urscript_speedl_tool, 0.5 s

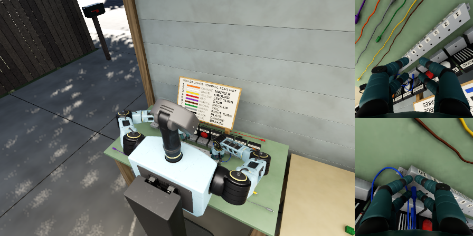R 184 1102 811, -2 98 21, -100 -1 -6, 3, tips 19 -10 131, 19 9 131, -19 11 131, -19 -11 131. L -28 952 877, 20 98 6, -27 0 96, 19, tips 19 18 131, 19 -17 131, -19 -18 131, -19 18 131. Base. Camera 1154, -6 66 75, 100 9 0

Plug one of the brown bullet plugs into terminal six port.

speedl(in_tool([-0.002, 0.000, -0.008, 0.00, 0.00, 0.00]), a=5) # right
rq_move(238) # right
set_thumb([0.000, -0.017, -0.001]) # right
set_index([0.000, 0.019, -0.001]) # right
set_middle([0.000, 0.049, 0.021]) # right
set_ring([0.000, -0.050, 0.021]) # right
speedl(in_tool([0.000, 0.000, 0.000, 0.00, 0.00, 0.00]), a=5) # left
rq_move(213) # left
set_thumb([0.000, 0.000, 0.000]) # left
set_index([0.000, 0.000, 0.000]) # left
set_middle([0.000, 0.000, 0.000]) # left
set_ring([0.000, 0.000, 0.000]) # left
set_base([0.000, 0.000, 0.000])
